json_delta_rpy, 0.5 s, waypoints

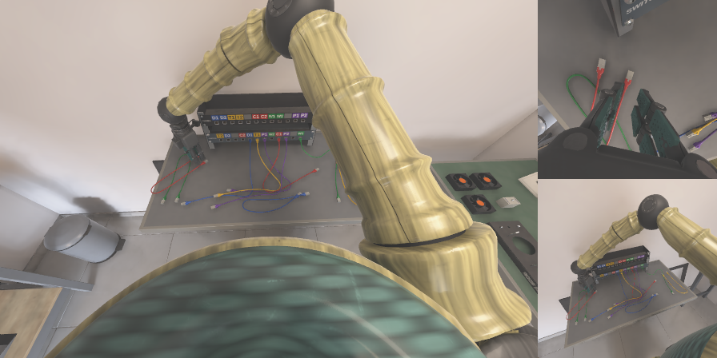R 699 282 68, 3 -3 -100, -68 -73 0, 27. Base. Head -3 54. Camera 124 -3 672, 59 -3 -81, -5 -100 0

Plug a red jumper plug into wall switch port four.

{"arm": {"position": {"x": 0.2, "y": 1.3, "z": -21.1}, "rotation": {"roll": 0.8, "pitch": 0.1, "yaw": -1.4}}}
